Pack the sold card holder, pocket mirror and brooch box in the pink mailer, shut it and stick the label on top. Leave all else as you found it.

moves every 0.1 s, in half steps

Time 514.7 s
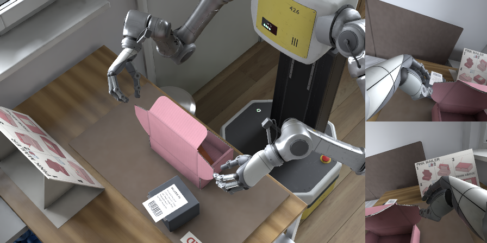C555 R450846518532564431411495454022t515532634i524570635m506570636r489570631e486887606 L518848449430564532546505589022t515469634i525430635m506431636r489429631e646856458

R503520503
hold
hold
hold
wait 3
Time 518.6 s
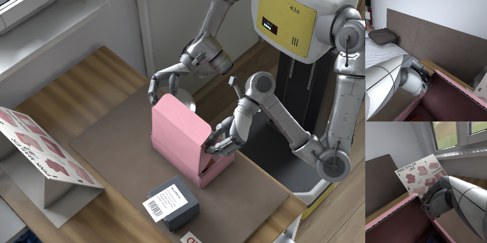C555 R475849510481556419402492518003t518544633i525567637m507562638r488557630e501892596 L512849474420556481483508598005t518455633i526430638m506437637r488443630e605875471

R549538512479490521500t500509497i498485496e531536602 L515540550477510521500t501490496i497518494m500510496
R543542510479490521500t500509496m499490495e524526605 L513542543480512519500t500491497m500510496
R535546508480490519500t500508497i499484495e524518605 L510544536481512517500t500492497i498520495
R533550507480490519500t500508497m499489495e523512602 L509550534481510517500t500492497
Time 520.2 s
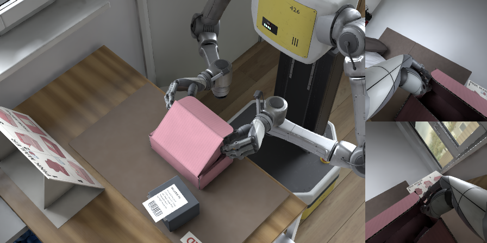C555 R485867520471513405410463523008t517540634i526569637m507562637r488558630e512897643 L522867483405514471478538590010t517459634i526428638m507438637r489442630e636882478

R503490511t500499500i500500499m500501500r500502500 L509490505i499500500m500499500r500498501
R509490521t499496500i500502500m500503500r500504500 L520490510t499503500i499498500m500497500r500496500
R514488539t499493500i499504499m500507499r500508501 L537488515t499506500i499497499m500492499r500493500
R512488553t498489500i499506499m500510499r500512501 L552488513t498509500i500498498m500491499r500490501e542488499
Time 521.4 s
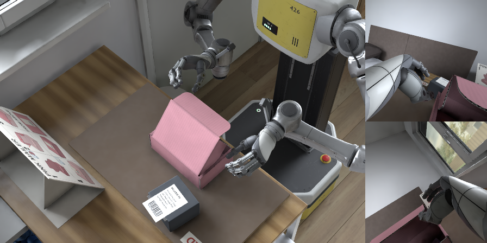C555 R494849530484504401412453512038t514524634i525578636m507578635r488578631e505892654 L526863467413546481499537593043t514479634i525420636m507420636r489420631e645861461

R556422443487464515500e440494433 L413486425507522438500e425386414
R551428431492458512500e427486421 L410486435507526438500e417380426
R541438416500452506500e411472410 L410488443507528438500e407382440
R532448403508450500500e395452401 L410490451507530438500e397384454
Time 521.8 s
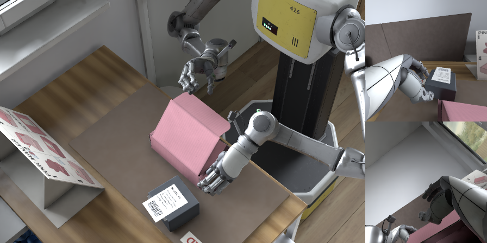C555 R507832512519500402417447484038t514524634i525578636m507578635r488578631e490889637 L505863452445584501535522591045t514480634i525418636m507419636r488418631e628837445

R519464395520448497500e375422398 L408490457509532440500e386390470
R508476390532448499500e360386402 L408486459508534442500
R499484400541452501500e352342412 L406482459508536444500
R493486415550460508500 L407480461507538446500
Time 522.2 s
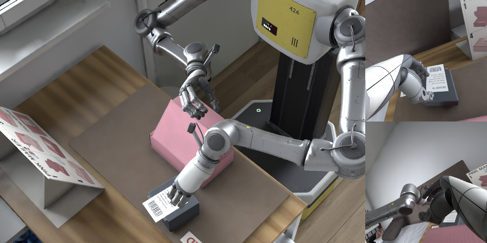C555 R511829489553521418430457443038t514524634i525578636m507578635r488578631e463866615 L487862443488598516562495579045t514480634i525418636m507419636r488418631e602815442

R490486439553470517500 L412482465507540452500
R489486459554480524500 L418484466508540457500
R488486478549490526500e443280459 L433498473508534465500
R488486490542496529500 L447516481506524473500
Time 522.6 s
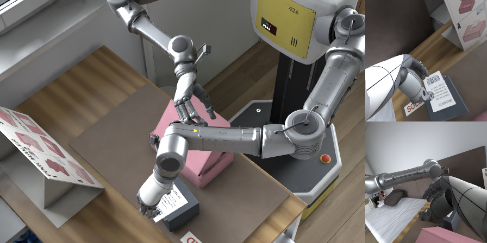C555 R509829482557556440445471422038t514524634i525578636m507578635r488578631e443822604 L472862436523595523575468558045t514480634i525418636m507419636r488418631e572804452

R490488497539500530500 L457530484505520476500
R493490504542504535500 L472534490502514484500
R491490510544510542500 L488536499500508494500
R492490514545518548500e545336444 L500524500
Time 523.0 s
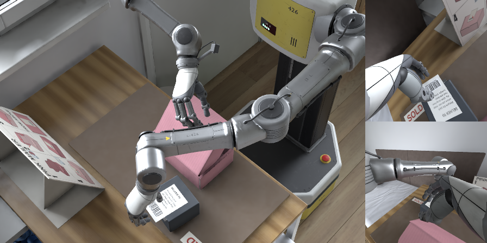C555 R505828484536584459447482417038t514524634i525578636m507578635r488578631e444787596 L466869434534591524576458550045t514480634i525418636m507419636r488418631e552807467

R495494519544524550500e558354435
R493498519540530549500e568384424
R489504518537534546500e572410416 L506498502498500499500
R485512510529530537500e563442424 L503500503
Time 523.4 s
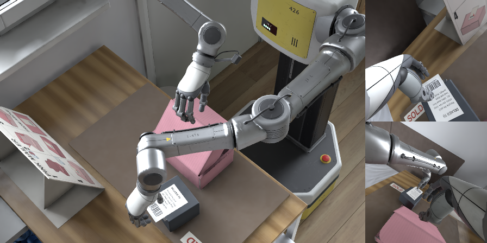C555 R501829488503598478436485425038t514524634i525578636m507578635r488578631e457761582 L467869433534591523576459551045t514480634i525418636m507419636r488418631e552808467

R485518502519522528500
R492514498510514515500
R500506500
hold
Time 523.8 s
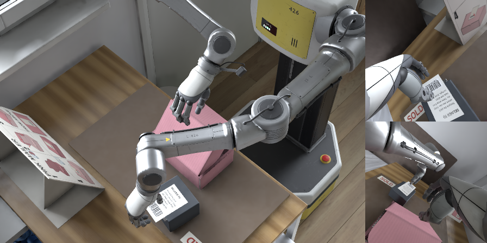C555 R498832488488599488430483431038t514524634i525578636m507578635r488578631e464757574 L466870433534591522576459551045t514480634i525418636m507419636r488418631e552808467

hold
hold
hold
R502500499 L505498504
R502500499 L507498504
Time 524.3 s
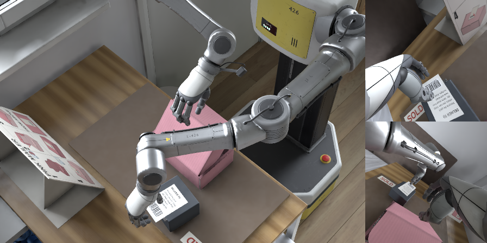C555 R498832488488599488430483431038t514524634i525578636m507578635r488578631e464757574 L466870433534591522576459551045t514480634i525418636m507419636r488418631e552808467

L507496504
hold
hold
hold
R509512507
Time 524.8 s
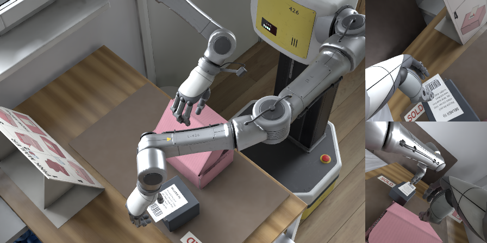C555 R498832488488599488430483431038t514524634i525578636m507578635r488578631e464758574 L467869434534591522576459551045t514480634i525418636m507419636r488418631e552808467

R515526513
R520534516499502502500
R522538519
R521540521
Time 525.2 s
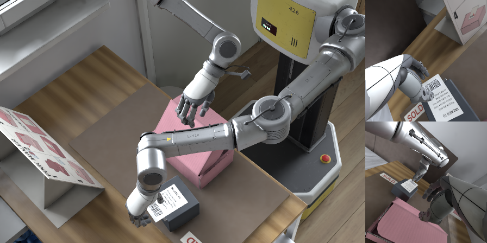C555 R501838490488598487430482431038t514524634i525578636m507578635r488578631e464762570 L467869434534591522576459551045t514480634i525418636m507419636r488418631e552808467

R521542521e502526480
R518546518500502500500e500530477
R516548515e501536475
R511548512e497536480
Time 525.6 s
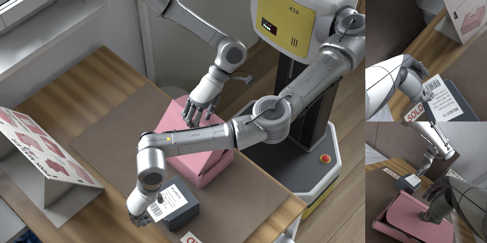C555 R506849495487598487429482432038t514524634i525578636m507578635r488578631e464767565 L467869434534591522576459551045t514480634i525418636m507419636r488418631e552808467

R505546505497500503500t500502500i500498500m500499500r500499500
R499540502491500510500t500502500i500499500m499500500r500497500
R498536501485500516500t501507499i499497499m500499500r500495500
R501534504476500524500t501509499i499496499m500499500
